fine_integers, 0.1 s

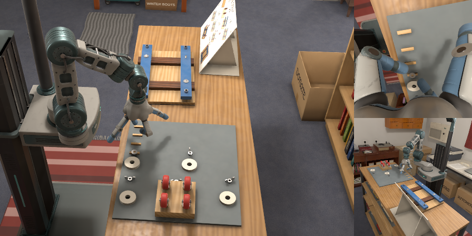R 358 -76 73, 0 1 -100, 58 -81 -1, 34, tips 0 -26 127, 124 0 138, 0 27 128, -124 0 138. Base. Camera 529 -1372 1308, -1 75 -67, 100 4 2
35797,-7567,7323,-29833,-9583,39,3379,0,-2620,12716,12385,0,13797,0,2659,12766,-12372,0,13843,0,0,0

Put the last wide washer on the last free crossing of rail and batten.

34802,-12255,7066,-29930,-9533,53,3350,0,-2626,12711,12335,0,13823,0,2668,12757,-12348,0,13849,22,0,-1
